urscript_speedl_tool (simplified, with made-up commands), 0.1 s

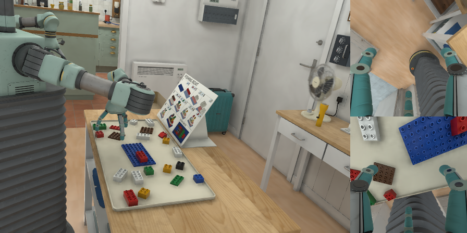R -204 571 1271, 0 100 1, -46 1 -89, 142, tips 0 -79 147, 69 39 146, -69 40 147. L -667 419 1756, 0 100 0, 100 0 7, 142, tips 0 82 147, 71 -41 147, -71 -41 147. Base. Camera 648, 4 35 94, 99 -12 0

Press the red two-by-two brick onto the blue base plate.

right: speedl(in_tool([-0.057, -0.019, 0.010, -0.01, -0.06, -0.71]), a=5)
right: rq_move(0)
right: set_thumb([0.000, 0.000, 0.000])
right: set_index([0.000, 0.000, 0.000])
right: set_middle([0.000, 0.000, 0.000])
left: speedl(in_tool([0.000, 0.000, 0.000, 0.00, 0.00, 0.00]), a=5)
left: rq_move(0)
left: set_thumb([0.000, 0.000, 0.000])
left: set_index([0.000, 0.000, 0.000])
left: set_middle([0.000, 0.000, 0.000])
set_base([0.000, 0.000, 0.00])
